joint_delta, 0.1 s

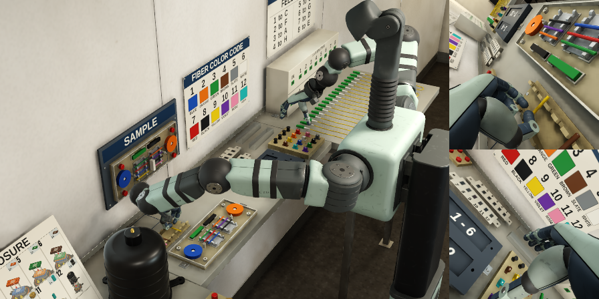R joints 160 64 30 135 58 10 -29, 429 -290 178, 0 1 -100, 100 0 0, 81, tips 13 -10 103, 18 89 104, 3 90 105, -11 90 102. L joints 98 24 10 47 -45 -57 -74, 576 236 23, 0 -3 -100, 1 100 -3, 0, tips 14 -30 91, 15 -49 92, 5 -36 62, -9 -34 55. Torso joints 793. Base. Camera -363 1410 1194, 46 -72 -52, -85 -52 -2

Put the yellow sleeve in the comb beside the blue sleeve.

R499499500499499500500500 L495499504495503500500501t500501500i500500500m500500500r500500499 B500500500
